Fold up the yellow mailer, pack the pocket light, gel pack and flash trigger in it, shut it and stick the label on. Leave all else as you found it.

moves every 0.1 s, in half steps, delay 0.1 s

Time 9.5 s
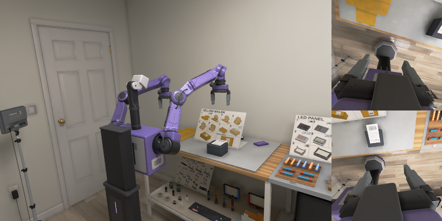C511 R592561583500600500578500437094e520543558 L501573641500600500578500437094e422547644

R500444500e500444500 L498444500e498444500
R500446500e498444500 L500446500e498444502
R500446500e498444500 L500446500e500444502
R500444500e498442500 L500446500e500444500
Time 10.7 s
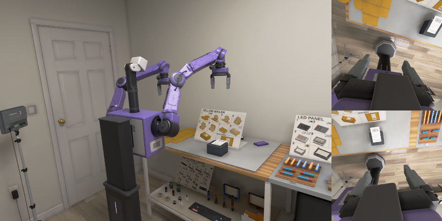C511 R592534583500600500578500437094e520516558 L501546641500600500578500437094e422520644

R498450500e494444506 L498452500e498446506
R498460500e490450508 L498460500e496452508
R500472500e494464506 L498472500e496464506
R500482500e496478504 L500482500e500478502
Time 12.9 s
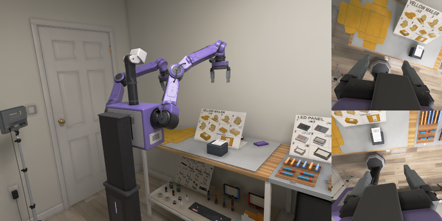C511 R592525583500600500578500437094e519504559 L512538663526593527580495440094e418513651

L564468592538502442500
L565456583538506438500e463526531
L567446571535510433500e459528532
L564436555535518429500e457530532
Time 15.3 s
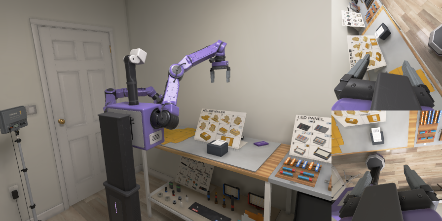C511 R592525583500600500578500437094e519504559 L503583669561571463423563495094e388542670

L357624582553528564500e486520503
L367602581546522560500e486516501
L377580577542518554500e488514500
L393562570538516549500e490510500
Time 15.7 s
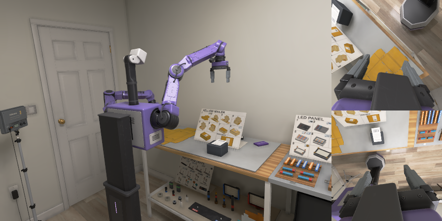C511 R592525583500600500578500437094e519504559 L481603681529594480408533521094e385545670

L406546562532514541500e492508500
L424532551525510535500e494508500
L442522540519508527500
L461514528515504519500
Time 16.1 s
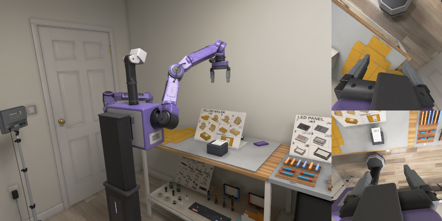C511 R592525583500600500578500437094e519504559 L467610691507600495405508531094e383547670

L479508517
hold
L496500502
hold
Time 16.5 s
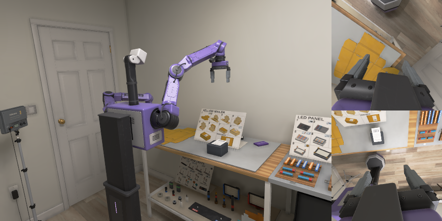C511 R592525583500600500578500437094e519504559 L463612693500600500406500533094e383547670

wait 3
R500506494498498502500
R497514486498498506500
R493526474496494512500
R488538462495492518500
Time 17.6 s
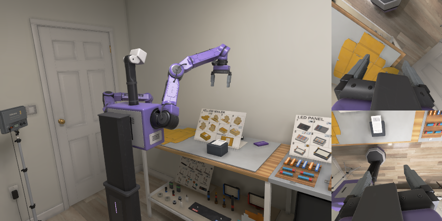C511 R589532575487599495581508442094e519504557 L463612694500600500406500533094e383547670

R441596426490476552500e505490480
R443616468486482551500e519498485
R457630528482494541500e538506494
R467640583479504525500e552518504
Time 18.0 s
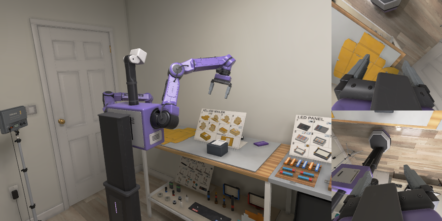C511 R580549565460591486582529451094e521503554 L463611693500600500406500533094e383547670

R468648611477508517500e562526510
R456660612474504513500e571534511
R436668599475498515500e578542509
R417672579475490515500e586550507
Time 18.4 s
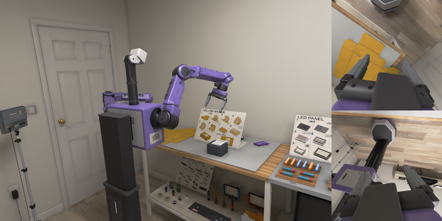C511 R576570579450584477578531445094e529506556 L463612694500600500406500533094e383547670

R400674556477482517500e592558502
R387668539481474517500e596566496
R379654529489468516500e598574490
R375632529498466512500e593580482
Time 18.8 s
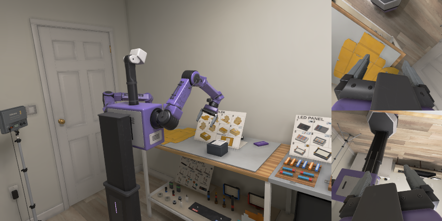C511 R559601590445573459580531449094e546518557 L463612694500600500406500533094e383547670

R375608533512466508500e589582476
R382584543524470503500e583584469
R390560552538476500500e577584461
R402540562546482498500e570584451
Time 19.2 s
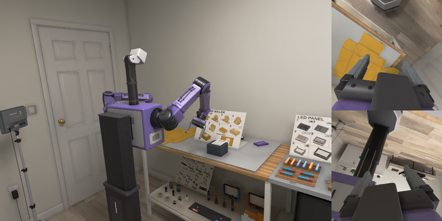C511 R542617594449572452586536464094e557527554 L463612694500600500406500533094e383547670

R420524555552482496500e562584447
R444516540552478490500e556582444
R467510527553474482500e548578440
R485504525555476476500e540572438
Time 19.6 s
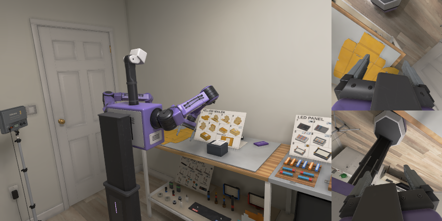C511 R528622603456583465590541484094e567540547 L463612694500600500406500533094e383547670

R501494528555480472500e532566441
R511484536557486470500e526562441
R522474539555492470500e522554439
R526466541553498472500e516546443
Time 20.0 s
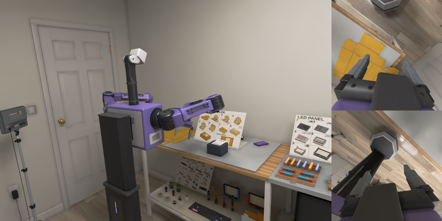C511 R527622607472595487596529506094e572551538 L463612693500600500406500533094e383547670

R529462537549500474500e510538450
R529460533543502476500e508532454
R529462529537504480500e504524462
R525466523531504483500e503522470
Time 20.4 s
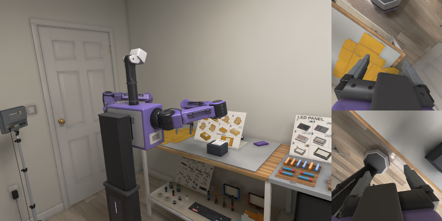C511 R531617613487598514599511512094e574558530 L463612693500600500406500533094e383547670

R521472517526504487500
R514480511518502491500
hold
R504494504504502498500
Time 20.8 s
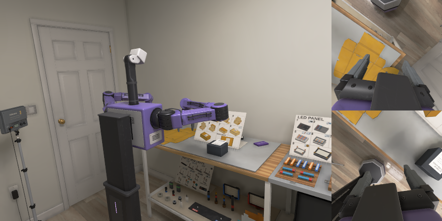C511 R534612616495596529599501511094e575561525 L463612694500600500406500533094e383547670

hold
hold
hold
hold
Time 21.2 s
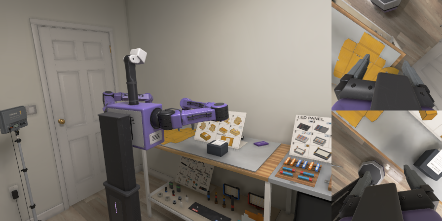C511 R535611617497595531599500510094e575560525 L463612694500600500406500533094e383547670

B500500502
B500500508
B500500518
B500500528
L496500502 B500500537
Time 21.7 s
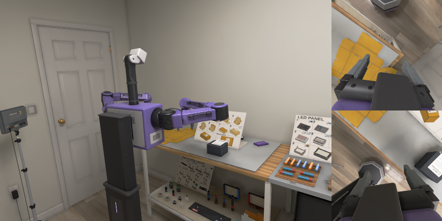C511 R533611619496595530599500514094e575560528 L459612694500600500405500530094e381547669

B500500545
R498500500 B500500553
R498500500500498500500 L498500500 B500500560
B500500566
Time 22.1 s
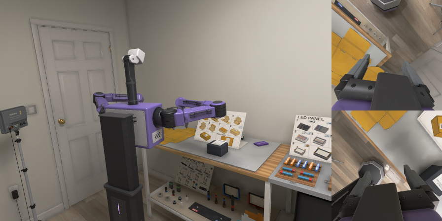C511 R523611631492595530596500526094e577560544 L439612695500600500401500517094e367547660

B500500572
R498500502 B500500577
L498500498 B500500581
B500500584
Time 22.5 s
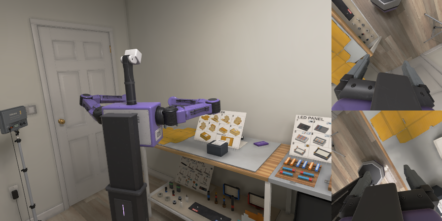C511 R505611646485595527589500546094e576560571 L410612691500600500400500496094e347547643

B500500587
B500500589
B500500589
B500500588
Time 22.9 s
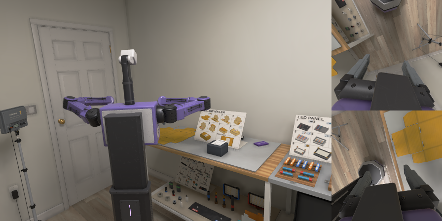C511 R480611658479595523574500567094e568560602 L377612678500600500404500472094e327547616

B500500586
B500500583
B500500580
B500500575
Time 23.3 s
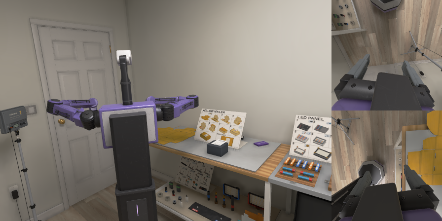C511 R454611664475595517556500583094e552560631 L349612659500600500413500450094e315547586

B500500570
B500500563
B500500557
B500500549
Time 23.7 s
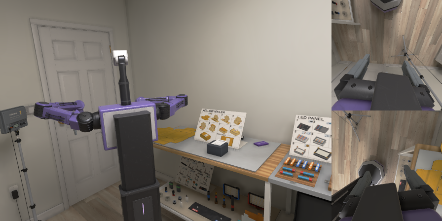C511 R432611663472595512539500592094e534560651 L330612639500600500425500434094e311547560

R502500500 B500500541
L502498502 B500500532
R504500500 B500500523
B500500514
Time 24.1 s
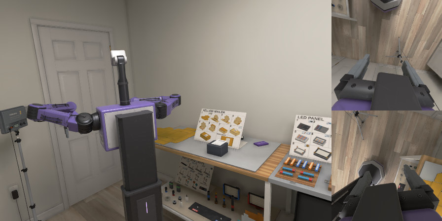C511 R420611661471595509529500596094e521560661 L321612625500600500432500426094e311547544

L502500504 B501500505
B508500500
R502500502 B520500499
R500502504500502500500 B534500500
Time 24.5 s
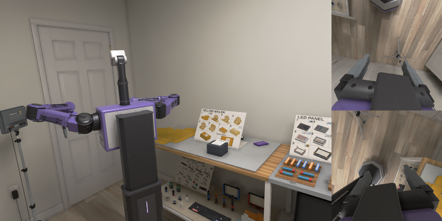C511 R418611662470595509527500596094e518561664 L319611625500600500434500425094e311547542

B546500500
R494504508 B555500500
B562500500
B567500500
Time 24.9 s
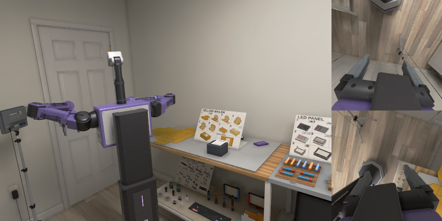C511 R408611680470595509528500596094e510560679 L310612643500600500434500425094e303547557

B569500500
B567500501
B562500501
B556500501
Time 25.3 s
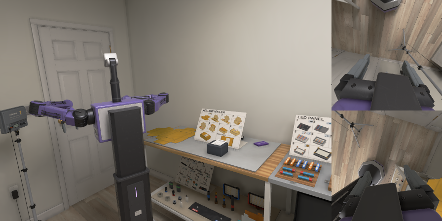C511 R395611704470595508528500596094e497560703 L296612667500600500434500425094e290547581

B547500500
B535500500
B522500500
hold
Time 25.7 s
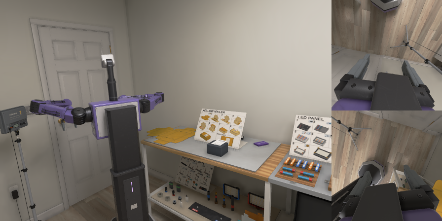C511 R386612720471595508528500596094e487560720 L287612682500600500434500425094e280547598

B502500495
B499500488
B499500478
B500500470
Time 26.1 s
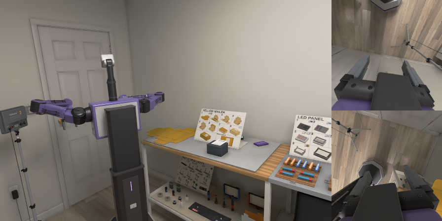C511 R388611720471595509530500595094e487560721 L289611685500600500432500426094e279547602

R502502506 B500500461
L502500504 B500500454
B500500446
B500500440
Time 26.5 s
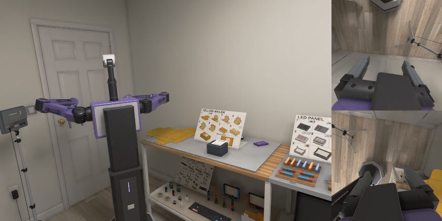C511 R401611723472595512541500591094e498560713 L298612699500600500424500434094e278547615

L502498500500502500500 B500500433
L502500502 B500500428
B500500423
R502500500 B500500419
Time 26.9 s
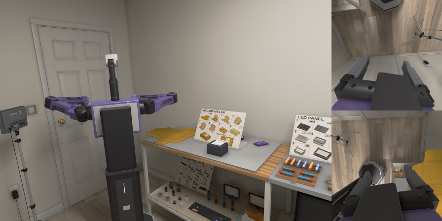C511 R422611722475595518557500582094e516560695 L317612719500600500413500451094e282547639

B500500416
B500500413
B500500412
B500500411
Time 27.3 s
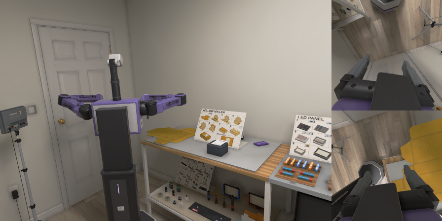C511 R449611716480595523575500566094e532560668 L346612738500600500404500473094e292546669

B500500412
R500500498 B500500412
B500500414
B500500417
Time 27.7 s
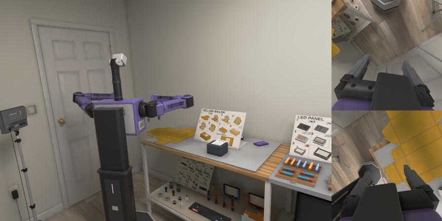C511 R474611704486595527589500545094e543560636 L379612750500600500400500498094e310546697

B500500421
B500500426
B500500431
B500500437
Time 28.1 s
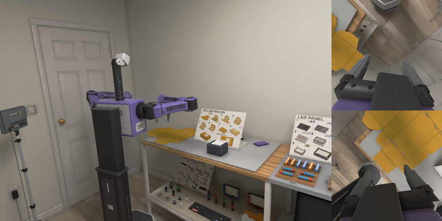C511 R493611688492595530597500525094e545560606 L410612754500600500402500520094e332546717

B500500443
B500500451
R498498502 L498500500 B500500458
B500500466
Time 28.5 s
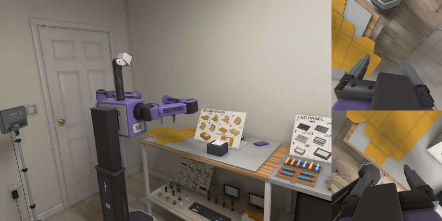C511 R504611674497595531600500509094e542560584 L433612752500600500406500535094e351546729

B500500474
R498500502 B500500484
L496500502500498500500 B500500492
hold
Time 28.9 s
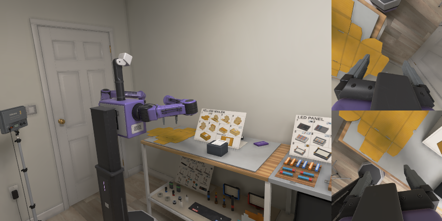C511 R507611668499595531600500503094e540560574 L442612750500600500409500541094e360547733

hold
hold
hold
hold
R477540521500500500492 L506540508500500500477
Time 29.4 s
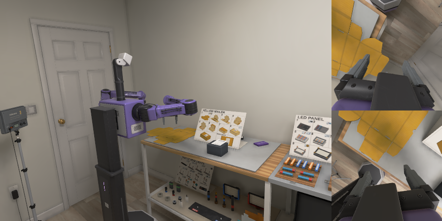C511 R507611668499595531600500503094e540560573 L442612751500600500408500540094e360547733

R454580542500500500485 L511582518500500500460
R434614561e504542598 L515618527500500500461
R429626569500498500493e498552608 L517632533500500500468
R425630569e488562611 L519634533e529534513
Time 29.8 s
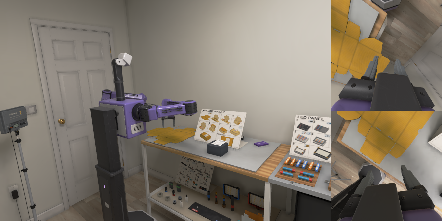C511 R502620673499595530600500502079e540563581 L443621752500600500408500540047e363549735

R425630567502498500492e480566611 L519634529502500498477e545548516
R423628565e470570609 L519630527e551552516
R426622563e464570600 L517626527e549554512
R446590546 L513594522e538544508
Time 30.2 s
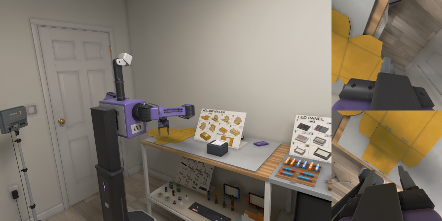C511 R491641684499595530600500503064e538572599 L446642757500600500408500540000e371556737

R467552527
hold
hold
L500500496500500500500
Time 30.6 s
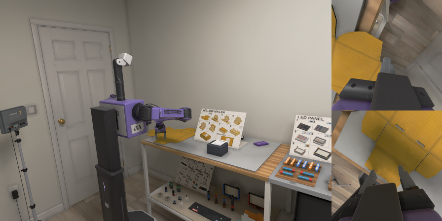C511 R484652690499595530600500503064e534579608 L448654760500600500408500540000e375561738

R500500500
L500502502
hold
hold
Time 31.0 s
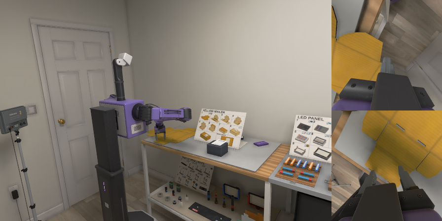C511 R484652690499595531600500503064e534579608 L448654760500600500408500540000e376561738

hold
R502498498 L500498498
hold
hold
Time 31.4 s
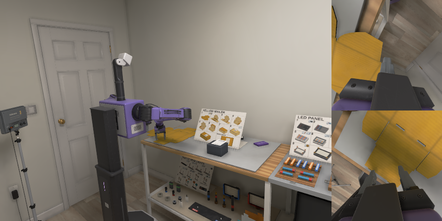C511 R484652689499595531600500503064e534579608 L448653760500600500408500540000e376561738

hold
R502516500 L502504500
R504532500 L504512500
R502538500 L504518498
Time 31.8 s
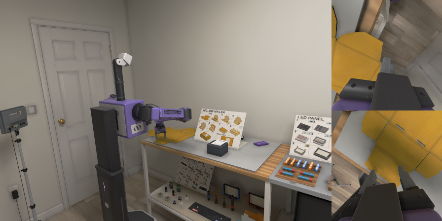C511 R484653689499595531600500503064e534579608 L448654760500600500408500540000e376561738

R502532500 L504522498
R502524500 L504522498
R500520498 L504520500
R500514500 L502514500
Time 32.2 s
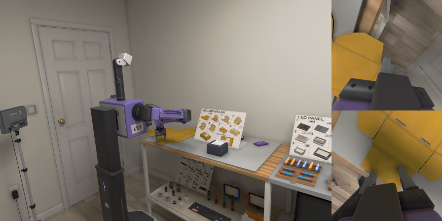C511 R485658690499595531600500503064e534582608 L448657760500600500408500540000e377563738

R500516500 L502508500
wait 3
R500516500
L502502504
hold
L502504504
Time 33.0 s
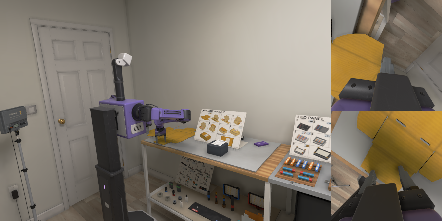C511 R485658690499595531600500503064e534582608 L448658760500600500408500540000e378563739

hold
hold
hold
R500518500 L502506500
L504510498
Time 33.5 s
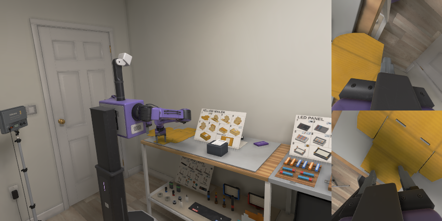C511 R485658690499595531600500503064e534582608 L449659760500600500408500540000e378564739

L510512494
L516506489
L516498491
L510488494
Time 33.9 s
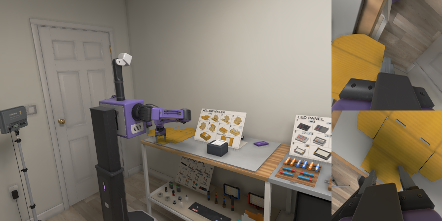C511 R485658690499595531600500503064e534582608 L449660759500600500408500540000e380564739

L510478496
L510472494
R500518500 L512466492498500498500
L514462489496500494500
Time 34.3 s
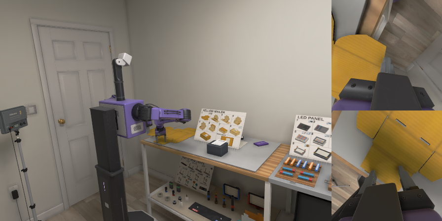C511 R485658690499595531600500503064e534582608 L450657759499600501408499540000e380562738

L518458487494500490500
L517454485491502486500
L521450481491502482500e462492498
L525446477491502480500e464492497
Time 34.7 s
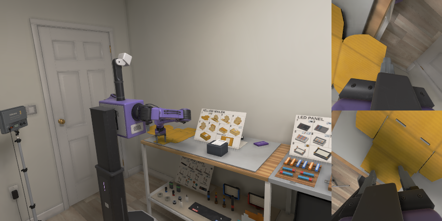C511 R485658690499595531600500503064e534582608 L451651758503600499408503540000e377560738

L533446471489500478500e466496497
L535450469489502478500
L515484483489502482500
L492522506491502486500
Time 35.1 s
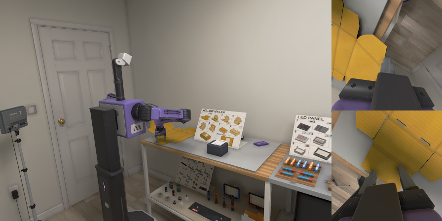C511 R485658690499595531600500503064e534581608 L454642755513599496409514539000e371558738

L473554527
L465564533494498496500
L471550529494486500500
L481530521492470502500
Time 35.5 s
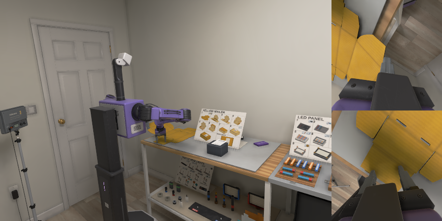C511 R485658690499595531600500503064e534582608 L452647757518598492410520539000e368562738

L490514512490458504500
L496506508490454506500
L498504508490452506500
L498504508490452508500e508502502
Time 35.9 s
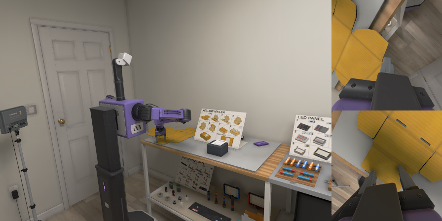C511 R485658690499595531600500503064e534582608 L449650760518598491404520521000e368562738

L498504506488452506500e508500502
L498504506488452506500
L498504506488452506500
L498504508490452508500
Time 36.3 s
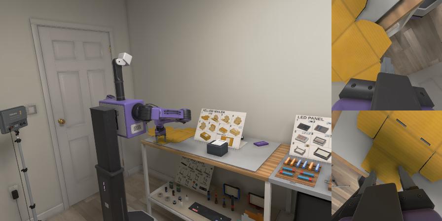C511 R485658690499595531600500503064e534582608 L448651760517598490402517494000e369562738

L498504508488452508500
L500504508488452508500
L500504506488452506500
L500504506490452506500e504498500
